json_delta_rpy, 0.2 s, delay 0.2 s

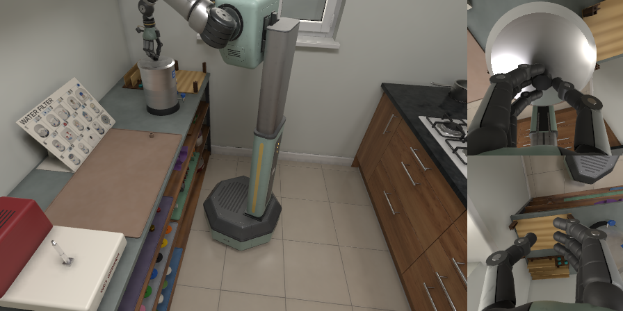R 437 -404 1222, 0 -1 -100, -28 96 -1, 25, tips 0 -23 145, 23 21 147, 0 21 146, -23 20 146. L 586 -5 1170, -2 -3 -100, -8 -100 3, 29, tips 0 19 144, 23 -10 144, 0 -27 147, -23 -10 143. Base. Camera -408 1148 1723, 30 -69 -66, -91 -42 3

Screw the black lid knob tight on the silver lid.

{"left": {"position": {"x": 0.6, "y": 0.0, "z": -0.1}, "rotation": {"roll": 0.1, "pitch": 0.1, "yaw": -20.0}, "grip": 0.10}}
